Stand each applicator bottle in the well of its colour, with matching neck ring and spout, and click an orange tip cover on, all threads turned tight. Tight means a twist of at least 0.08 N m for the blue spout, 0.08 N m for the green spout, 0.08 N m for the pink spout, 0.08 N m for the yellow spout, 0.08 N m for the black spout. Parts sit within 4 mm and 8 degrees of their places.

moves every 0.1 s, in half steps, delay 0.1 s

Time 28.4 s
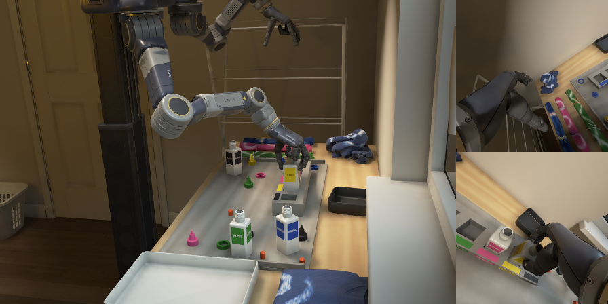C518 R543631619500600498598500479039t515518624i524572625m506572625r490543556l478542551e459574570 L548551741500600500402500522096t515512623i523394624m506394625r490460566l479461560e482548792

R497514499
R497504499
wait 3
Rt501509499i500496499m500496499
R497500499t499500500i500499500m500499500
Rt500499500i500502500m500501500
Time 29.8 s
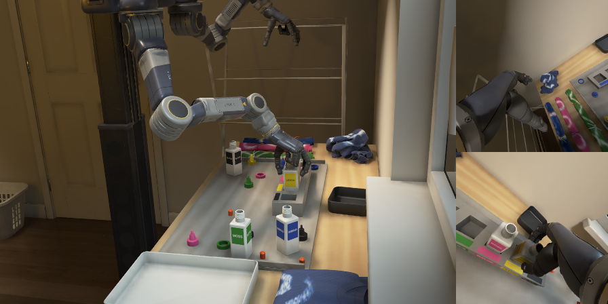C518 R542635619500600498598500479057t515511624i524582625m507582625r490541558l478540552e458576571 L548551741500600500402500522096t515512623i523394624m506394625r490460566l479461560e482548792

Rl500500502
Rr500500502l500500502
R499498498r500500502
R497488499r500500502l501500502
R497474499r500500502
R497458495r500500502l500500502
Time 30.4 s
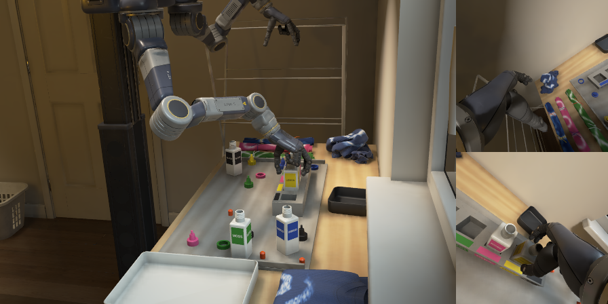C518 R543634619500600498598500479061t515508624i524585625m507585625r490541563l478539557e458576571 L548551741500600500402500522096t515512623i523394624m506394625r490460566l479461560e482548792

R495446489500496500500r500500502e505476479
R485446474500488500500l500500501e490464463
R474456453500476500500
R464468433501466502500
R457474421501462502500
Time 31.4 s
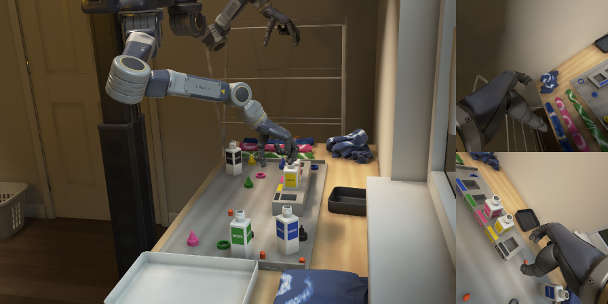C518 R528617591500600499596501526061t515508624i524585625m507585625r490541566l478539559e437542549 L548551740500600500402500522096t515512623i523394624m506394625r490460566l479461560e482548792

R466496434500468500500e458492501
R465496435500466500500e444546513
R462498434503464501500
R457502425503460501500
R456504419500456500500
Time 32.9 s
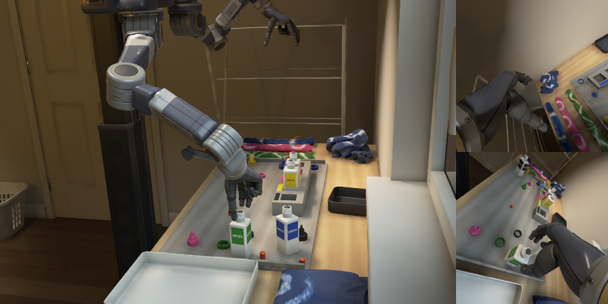C518 R501627538501600501537499593061t515508624i524585625m507585625r490541566l478539559e436549551 L548550740500600500402500522096t515512623i523394624m506394625r490460566l479461560e482548792

hold
R498498501
hold
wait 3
R499498503
hold
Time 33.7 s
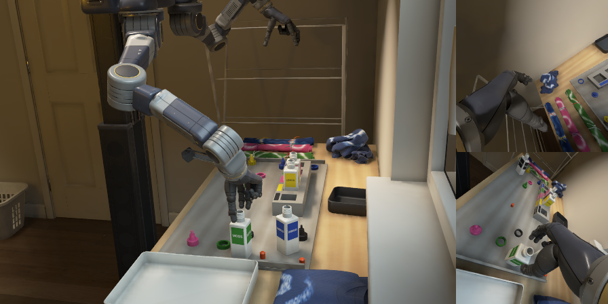C518 R501628538500600500537500593061t515508624i524585625m507585625r490541566l478539559e436549551 L548550740500600500402500522096t515512623i523394624m506394625r490460566l479461560e482548792

hold
R498516501t500503500i500497500m500497500
R497534504t500506500i500495500m500495500
R499538503i500495500m500495500
R498532501t500505500i500495500m500495500
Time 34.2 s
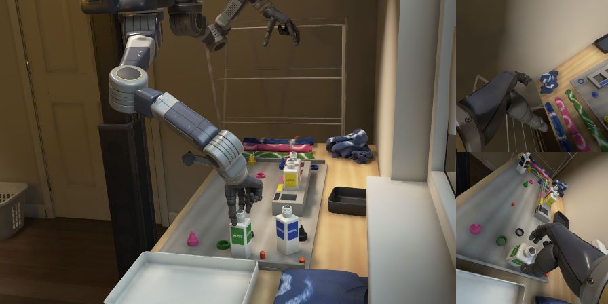C518 R501632538500600500537500593056t515511624i524582625m507582625r490541566l478539559e437552552 L548550740500600500402500522096t515512623i523394624m506394625r490460566l479461560e482548792

R498520501t500504500i500495500m500495500
R497512504t500504500i500495500m500495500
Rt500504500i500495500m500495500
R498500501t500504500i500495500m500495500
Rt500499500i499500500m500499500
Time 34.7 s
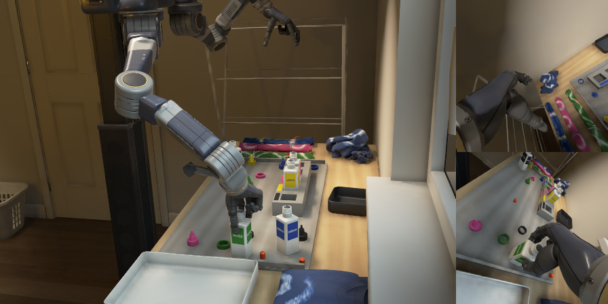C518 R501637538500600500537500593042t515517624i524574625m507574625r490541566l478539559e440555553 L548550740500600500402500522096t515512623i523394624m506394625r490460566l479461560e482548792

Rt500507499i499498499m500498499r500500499
Rt501514498i499495499m500495498r500500497l501500498
R498496501t501518497i500492499m499492498
R500482509499502498500r500500497l501501497
R507468523499508498500t501517497i499490499m500490498r500500497e471482492
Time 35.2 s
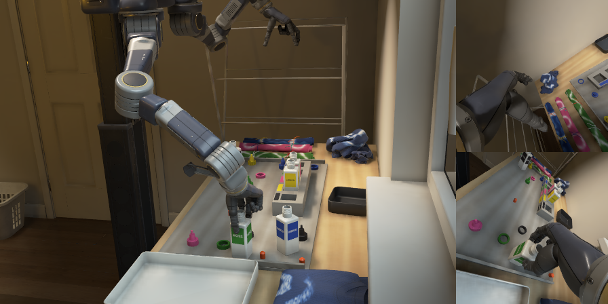C518 R501637538500600500537500593040t515519624i523573625m506573625r490541563l479539558e440555553 L548550740500600500402500522096t515512623i523394624m506394625r490460566l479461560e482548792

R520456553498518501500l501500498
R532448580500528500500i499491498r500500497l500500498
R538446595500532500500e453486500
R541446602502534499500t501518496m499492497r500501497l500500498e467478497
R542448604502536499500e478470493
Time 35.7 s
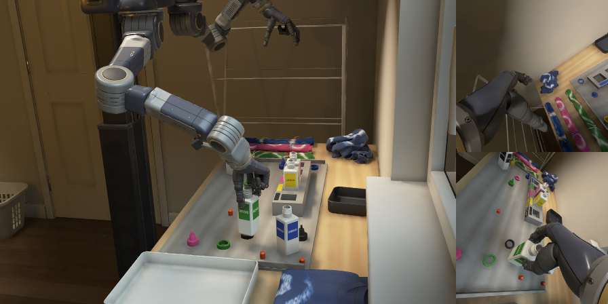C518 R508626554500600499554501584039t515518624i523572625m507572626r490541559l479540554e428550552 L548550740500600500402500522096t515512623i523394624m506394625r490460566l479461560e482548792

R542450604502536499500r500501498l500501498
R542450604502536499500
R542450604500536500500e534448483
R538454600500536500500r499501499l500501499e554436482
R536458596502534499500e563448488
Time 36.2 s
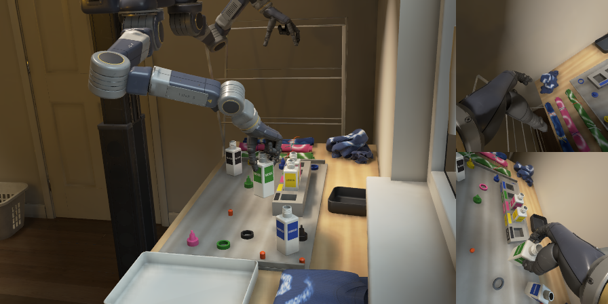C518 R520612582500600499579501561039t515519624i523572625m506573625r490542557l478541552e429539549 L548550740500600500402500522096t515512623i523394624m506394625r490460566l479461560e482548792

R536462596504532498500e559508501
R538462595502534499500e557558511
R539462594500536500500e579560518
R544462599500538500500e606546527
R545466605500540500500e626538541
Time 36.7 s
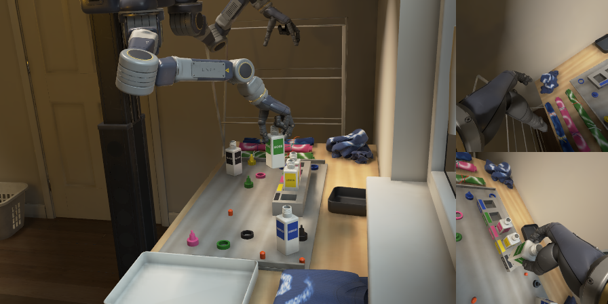C518 R530601609499600499594501534039t515519624i523572625m506573625r490543556l478541551e447542549 L548550740500600500402500522096t515512623i523394624m506394625r490460566l479461560e482548792

R544472608499540498500e636532559
R544482608499540498500e639524579
R545494610502540499500e632520596
R541520602502536499500e609522604
R533554591500530500500e579532601
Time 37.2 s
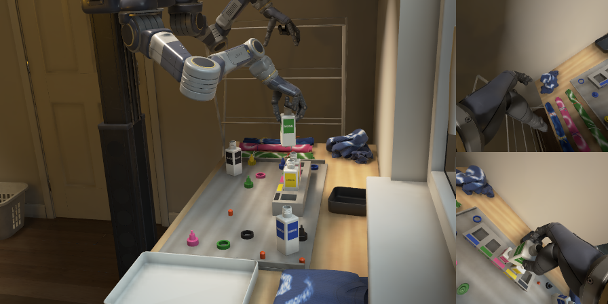C518 R544596638500600500600500497039t515519624i523573625m506573625r490543556l478541551e483550568 L548551741500600500402500522096t515512623i523394624m506394625r490460566l479461560e482548792

R523582567499522498500e545540583
R511602539499514498500e513546556
R504598516502508499500e495542534
R500574504e490530516
R497544499
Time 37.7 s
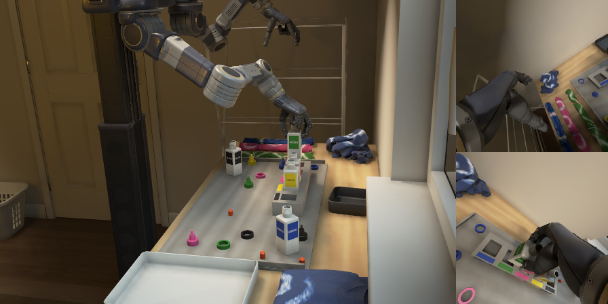C518 R550617654499600499598500478039t515519624i523573625m506573625r490543556l478541551e493560587 L548551741500600500402500522096t515512623i523394624m506394625r490460566l479461560e482548792

hold
R497502499
hold
hold
hold
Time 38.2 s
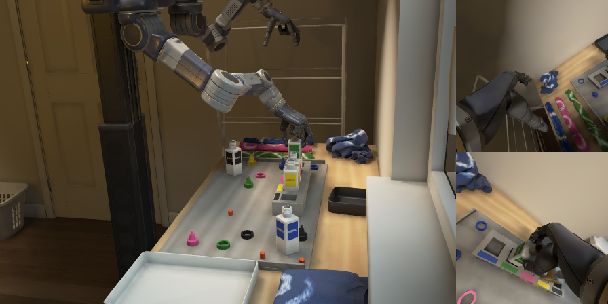C518 R550623655500600500598500478039t515519624i523573625m506573625r490543556l478541551e492563588 L548551741500600500402500521096t515512623i523394624m506394625r490460566l479461560e482548792

hold
hold
R496498497
hold
R498498496
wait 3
R498504496
R498510496501500497500
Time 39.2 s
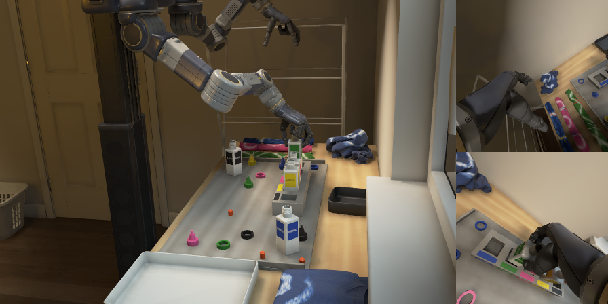C518 R550623654500600500598500478039t515519624i523573625m506573625r490543556l478541551e492563588 L548551741500600500402500522096t515512623i523394624m506394625r490460566l479461560e482548792

R497518499
R497524499502500499500
R497530499
R498532496
R497530499e498508505
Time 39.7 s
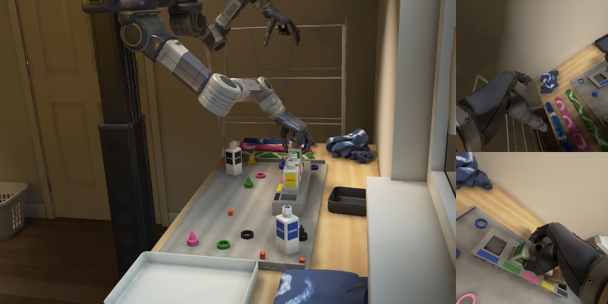C518 R550630654501600501598500478039t515519624i523572625m506573625r490543556l478541551e490565588 L548551741500600500402500522096t515512623i523394624m506394625r490460566l479461560e482548792

R497526499e501504506
R499514498
hold
hold
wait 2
Rt500509499i500496499m500496499 L497492499t500492501i500511501m500508500
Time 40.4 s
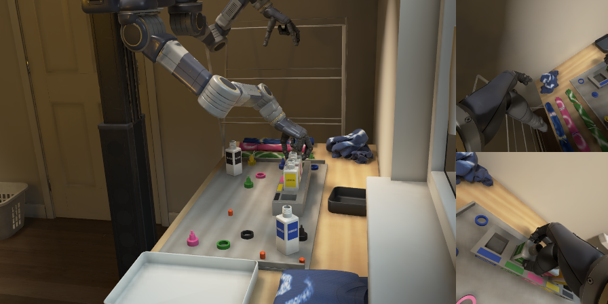C518 R550634654501600501598500478039t515519624i523573625m506573625r490543556l478541551e490567589 L548551741500600500402500522096t515512623i523394624m506394625r490460566l479461560e482548792

Rt499500500i500499500m500499500 L500490500500502500500t500488501i500515501m500512500
R496498497t500498500i500501500m500501500 L507514505500504500500t500487501i501513500m500512500
R496494497t500498500i500503500m500503500 L514548515500508500500t500488500i501510500m500512500
R497480499t500497500i500504500m500504500 L523578522500510500500t500494500i500505500m500510500
R498464501t500493500i500508500m500508500r500499502l500499501 L527596527502512499500t500495500i500504500m500505500e460566480
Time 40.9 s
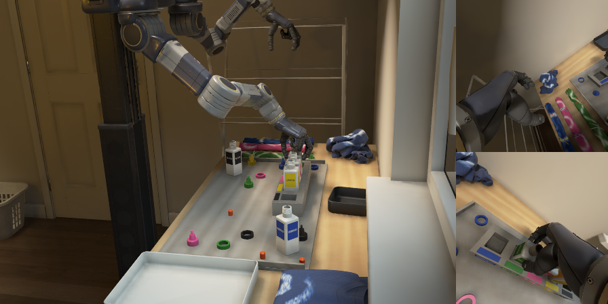C518 R550634654500600501598500478044t515516624i524575625m506575625r490543556l478541551e490567589 L551557743499600499403499526068t515495624i524413625m506411625r490460566l479461560e481551791

R494448501500494500500t500493500i500509500m500509500r500499504l500499504 L527602527501514497500i500501500e459562476
R485440506500482500500l500499503 L527604527499514498500t500490500i500505500m500503500r500500498l500500499e464558473
R471446513500462500500r500499506l501499505 L527604527499514498500t500498500i500502500m500502500r499500500l501500500e474552471
R455460523500442500500l501499504 L529604526502514499500t500492500i500504500m500506500r500500499l501500499e481544472
R449470528500430500500r500499505l501499504 L527600527502512499500t500503500i500498500m501500500r500500501l500500501e489534474
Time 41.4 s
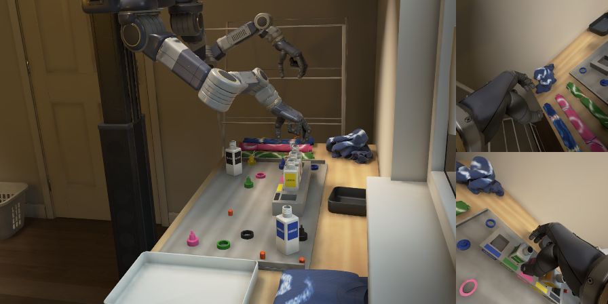C518 R546620657500600501600500499061t514509624i524585625m506585625r490541562l478540557e491561584 L559586751500600499408500538056t515488624i524418625m506416625r490460565l479461559e471568785

R446476530500426500500r500500502e495452460 L525590523501512497500e494526479
R444482531500424500500r500500501e502444465 L518568518501510497500
R444486531500424500500e510436475 L510544511m500499500
R444488531502424499500r500500501e519426488 L505520504500502500500
R444490531503426501500
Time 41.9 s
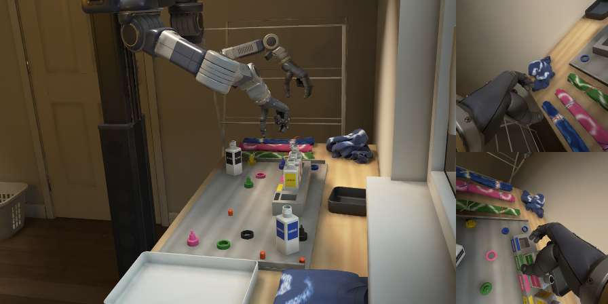C518 R533615664501600500581500559061t514508624i524585625m506585625r490540565l479539559e490547574 L565605756500600500411500546059t515491625i524416625m507416625r490460566l478461560e469574779

R445494528501430502500 L496498497
R451496527500434500500
R457498526500438500500e533448537
R459502525500440500500e512512519
R455504525500438500500e497558504
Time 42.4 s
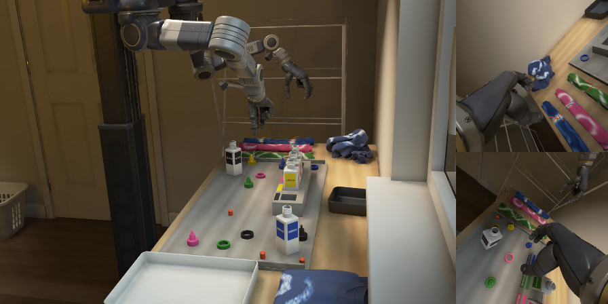C518 R518614673500600500522500597061t514508624i524585625m506585625r490540566l479539559e499527579 L565606756500600500411500546059t515491624i524416625m507416625r490460566l478461560e469575779

R448506526501432502500e500566513
R445510528500426500500e510558533
R444516531502424499500e517546547
R444522531500426500500
R451534527500434500500
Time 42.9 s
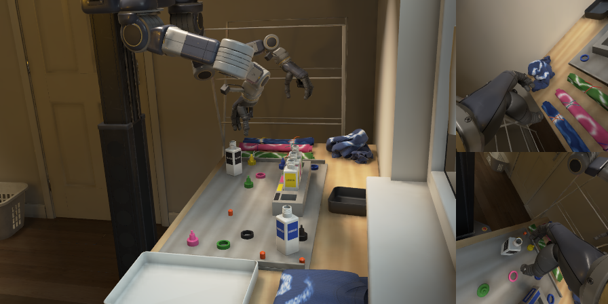C518 R504617681500600500457499590061t514508624i524585625m506585625r490540566l479539559e501541586 L565606756500600500411500546059t515491624i524416625m507416625r490460566l478461560e469575779

R459544521500446500500
R474542511502466499500
R487536502501486497500e502516521
R495522498499496498500
hold
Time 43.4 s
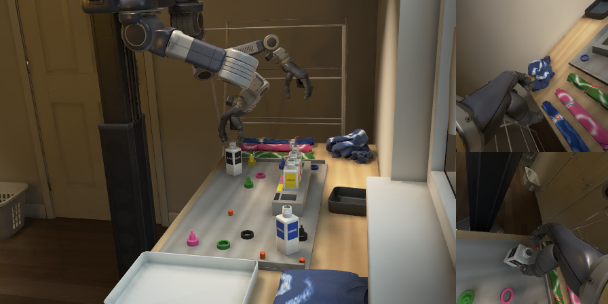C518 R497628685500600500429500570061t514508624i524585625m506585625r490540566l479539559e504550598 L565606756500600500411500546059t515491624i524416625m507416625r490460566l478461560e469575779

hold
hold
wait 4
L496496497
hold
hold
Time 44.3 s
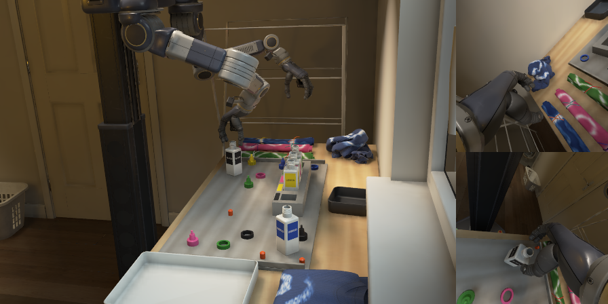C518 R497628685500600500429500570061t514508624i524585625m506585625r490540566l479539559e504550599 L565606756500600500411500546059t515491624i524416625m507416625r490460566l478461560e469575779

hold
R499518498t501505500i500495500m500495500
R498536496 L496498497
R496540497t500505500i500495500m500495500
R497532499t500504500i500495500m500495500
R499520498t500504500i500495500m500495500
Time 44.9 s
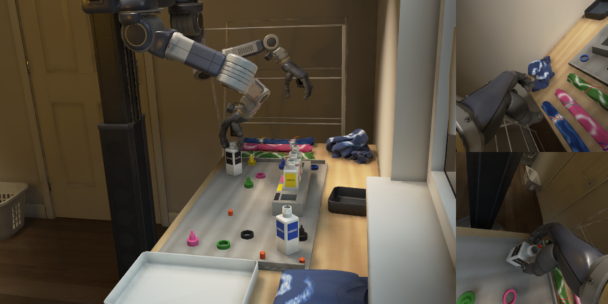C518 R497633685500600500429500570053t515512624i524580625m506580625r490540566l479539559e503554600 L565606756500600500411500546059t515491624i524416625m507416625r490460566l478461560e469575779

R497512499t500504500i500495500m500495500
Rt500504500i500495500m500495500
Rt500504500i500495500m500495500
R498500496t500501500i500499500m500499500
Rt500508499i500498499m500497499r500500499l500500499
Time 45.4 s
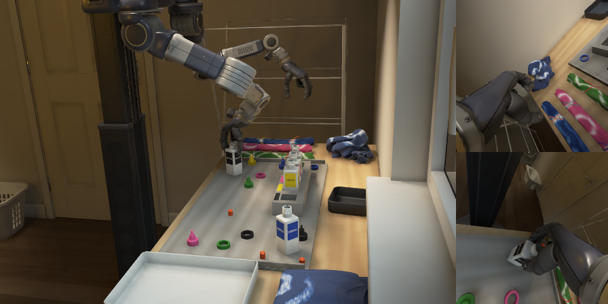C518 R497637685500600500429500570042t515517625i524573625m506573626r490540566l479539559e502556601 L565606756500600500411500546059t515491624i524416625m507416625r490460566l478461560e469575779

Rt501515498i499495499m500495498r500500497l501500497
R497496499t501518496i499492498m500492497
R499480498500502500500r500500497l501501497e506484495
R501460493500506500500t501517496i499490498m500490497r500500497e507472483
R511446474500522500500r500500497l500500498e498464452
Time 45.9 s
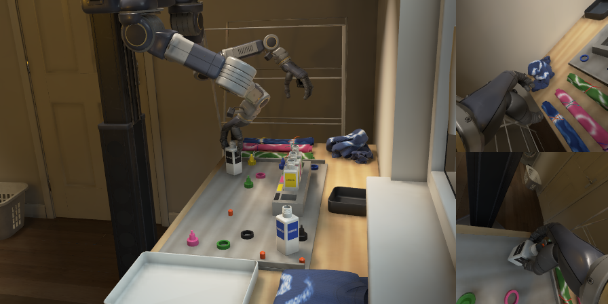C518 R497636685500600500429500571039t515519624i524573625m507573625r490540563l479539556e502555600 L565606756500600500411500546059t515491624i524416625m507416625r490460566l478461560e469575779

R521438453502540499500m499491498r500500497l500500498e482460421
R526440437500554500500e467458405
R531448428500562500500t502518497r500501497l500501498e458452405
R533454425500564500500e452448410
R533454425500564500500e447442419
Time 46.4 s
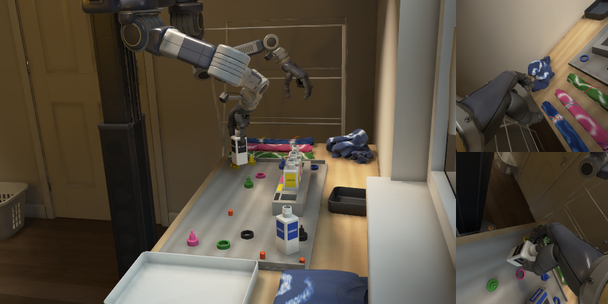C518 R504621672500600500462500593039t515518624i523572625m506572625r490540559l479540553e496543579 L565606756500600500411500546059t515491624i524416625m507416625r490460566l478461560e469575779

R534456426500566500500r500501498l500501499e443442428
R534458426500566500500e445436441
R533460425500566500500e449428452
R535462424500568500500r499502499l500501499e450430463 L497498499
R535464424501568502500e452436473
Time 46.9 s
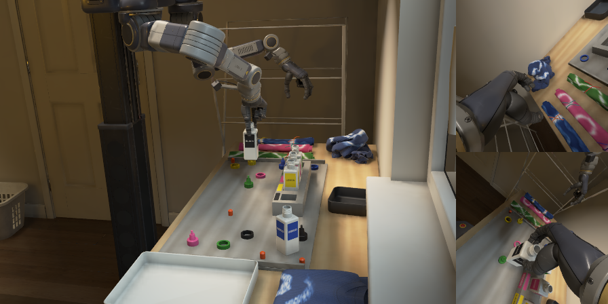C518 R514609651501600500524500597039t515518624i523572625m506572625r490542556l478541551e481526561 L565606756500600500411500546059t515491624i524416625m507416625r490460566l478461560e469575779

R535466424501568502500e449458475
R535470424500570500500
R535476424500570500500
R536480421500570500500
R538486420500570500500
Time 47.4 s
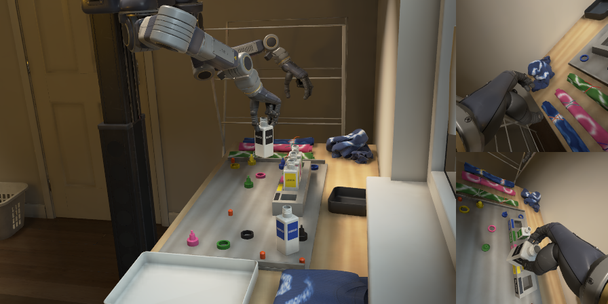C518 R523601632500600500574500567039t515518624i523572625m506572625r489543556l478542551e465519552 L565606756500600500411500546059t515491625i524416625m507416625r490460566l478461560e469575779

R538496420500570500500e473544491 Le502500499
R537512423498570501500t500518497e487546496
R533534429498566501500e500560504
R529558438500558500500e505570511
R521580453500542500500e506574515
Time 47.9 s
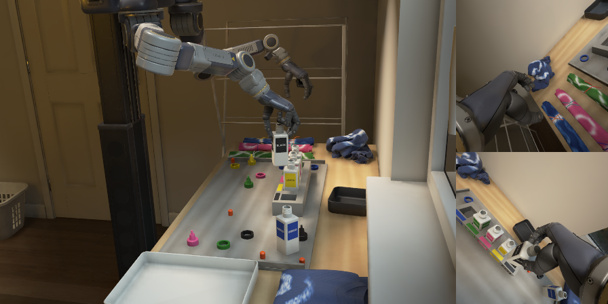C518 R535602609500600500600500502039t515518624i523572625m506572625r489543556l478542551e457532550 L565606756500600500411500546059t515491624i524416625m507416625r490460566l478461560e469575779

R512592471498526501500e507572519
R503580487497512499500e505558518
R498554496499504498500e503538514
R497526499500502500500
hold
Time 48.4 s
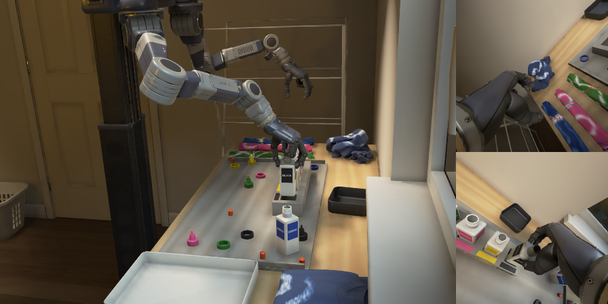C518 R538621601500600500598500479039t514518625i523572625m506572625r489543556l478542551e458548554 L565606756500600500411500546059t515491624i524416625m507416625r490460566l478461560e469575779

R498500501
hold
hold
R500502500
R501508502497502499500
R501514502
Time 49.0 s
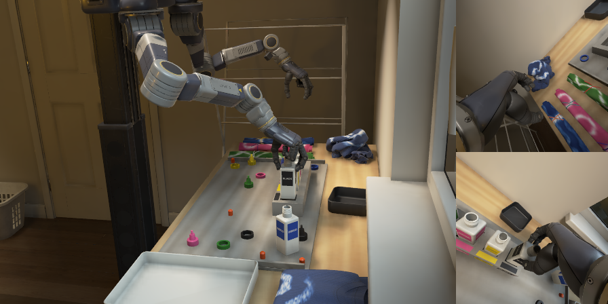C518 R539624601500600499598500478039t514518625i523572625m506572625r489543556l478542551e458549554 L565606756500600500411500546059t515491624i524416625m507416625r490460566l478461560e469575779

R498520501
R498524501
R497526499
R497524499
R497522499
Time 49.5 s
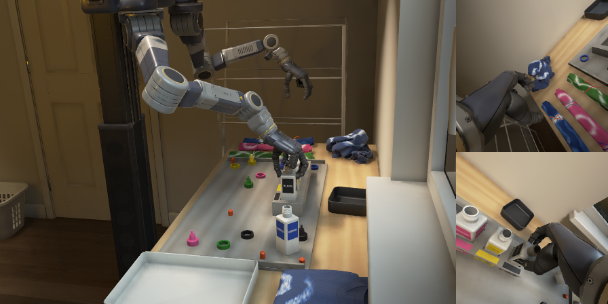C518 R539630602500600499597500477039t514518625i523572625m506572625r489543556l478542551e458554556 L565606756500600500411500546059t515491624i524416625m507416625r490460566l478461560e469575779

hold
R498502501
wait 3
Rt501509499i500496500m500495499
Rt500501500i500500501m500499500
Rt500499500i500502500m500502500
Rt500498500i500503500m500503500
Rt500497500i500504500m500504500
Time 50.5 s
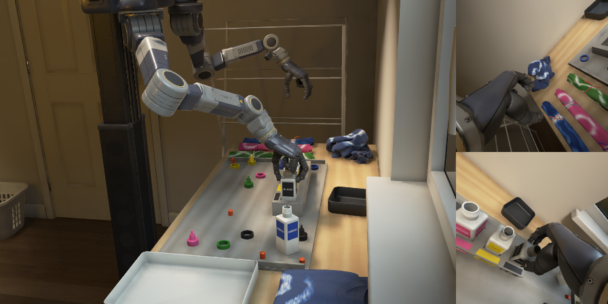C518 R539633602500600499597499477042t514516625i523573626m506573625r489543556l478542551e458555557 L565606756500600500411500546059t515491625i524416625m507416625r490460566l478461560e469575779

Rt500493500i500507500m500508500r500499502l500499501
Rt501493500i500509500m500509500r501496504l501497503
Rr500499505l501498506
Rr500499503l501498505
Rr500501504l500500502
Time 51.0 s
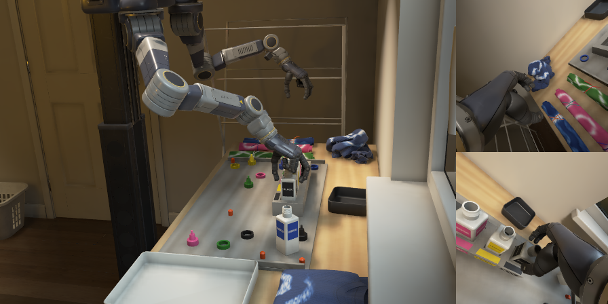C518 R539633602500600499597500477060t515509625i524584626m506584625r490541560l478540554e458556557 L565606756500600500411500546059t515491624i524416625m507416625r490460566l478461560e469575779

R497498499r500501503l500500502
R497496499r500501503
R497486499r500500502
R498470501l501500502e507476492
R497452490500504500500r500499501
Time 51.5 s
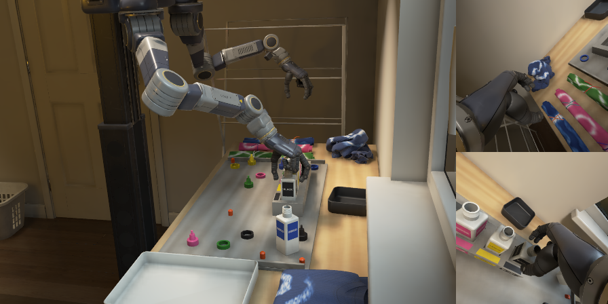C518 R539631602500600499597499477061t515508625i524584626m506585625r490542564l478539558e458555556 L565606756500600500411500546059t515491624i524416625m507416625r490460566l478461560e469575779

R494440476500508500500
R491442451500518500500r500499501
R489452420502530499500e465468480
R485466400502538499500e460474482
R483478392500540500500e460482487
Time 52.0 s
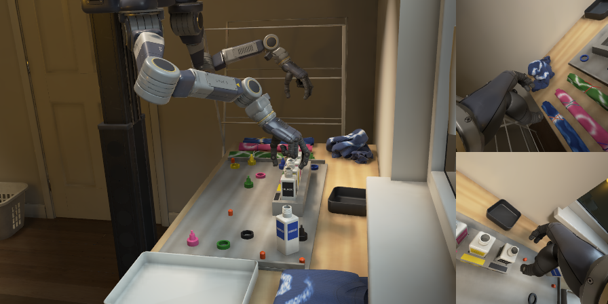C518 R537618591500600499593499464061t515508625i524584626m506585625r490540566l479539560e453546552 L565606756500600500411500546059t515491624i524416625m507416625r490460566l478461560e469575779

R485490391500540500500e464490491
R485498391500542500500e470496495
R486506393500542500500
R484514394500540500500
R485526400500538500500e491516505
